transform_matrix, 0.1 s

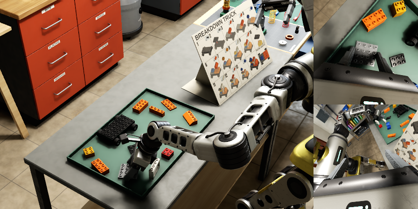R 325 -66 1171, -39 79 -48, 89 20 -40, 110. L 295 609 861, 35 35 -87, 71 -70 0, 63. Base. Camera -611 1185 1989, 62 -48 -62, -62 -79 -1
right matrix: 0.221 0.895 -0.388 0.325 0.583 0.197 0.788 -0.066 0.782 -0.400 -0.478 1.171; gripper: 0.110
left matrix: 0.614 0.709 0.346 0.295 0.616 -0.705 0.352 0.609 0.494 -0.003 -0.869 0.861; gripper: 0.063
base: 0.000 0.000 0.000

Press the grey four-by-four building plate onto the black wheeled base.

right matrix: 0.221 0.895 -0.388 0.325 0.583 0.197 0.788 -0.066 0.782 -0.401 -0.478 1.171
left matrix: 0.537 0.786 0.306 0.319 0.682 -0.618 0.390 0.597 0.496 0.000 -0.868 0.887; gripper: 0.050
